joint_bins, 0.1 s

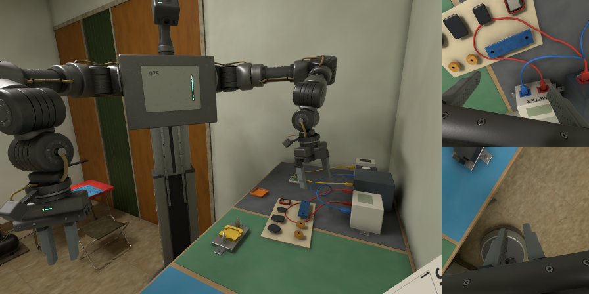R joints 89 40 -105 94 -72 -6 147, 552 -310 986, 8 0 -100, -5 -100 0, 27. L joints 94 54 -115 114 -70 -18 158, 473 398 987, 16 11 -98, -16 98 9, 110. Torso joints 862. Base. Camera 1020 -136 1284, -91 33 -23, 35 94 -4

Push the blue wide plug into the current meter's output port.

done
